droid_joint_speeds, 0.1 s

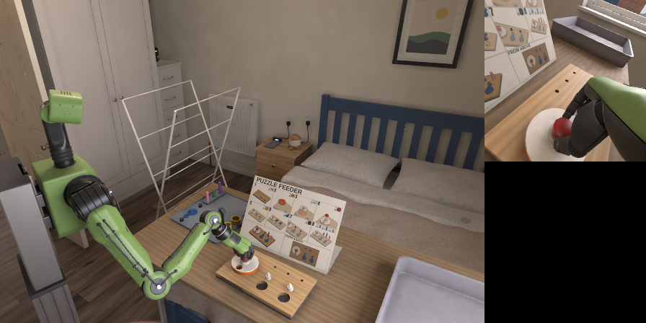R joints 13 28 110 -95 71, 525 -367 77, 23 11 -97, 42 -91 0, 17, tips 14 25 124, 15 69 126, 7 45 62, -11 43 56. Torso joints 696. Base. Camera -125 -1170 995, 57 70 -44, 77 -64 -2

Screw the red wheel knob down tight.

[0.00, 0.00, -0.01, 0.00, 0.00, 0.80, -0.006, -0.015, 0.000, -0.010, 0.019, 0.001, 0.000, 0.000, 0.000, 0.000, 0.000, 0.000, 0.000, 0.000, 0.000, 0.00]
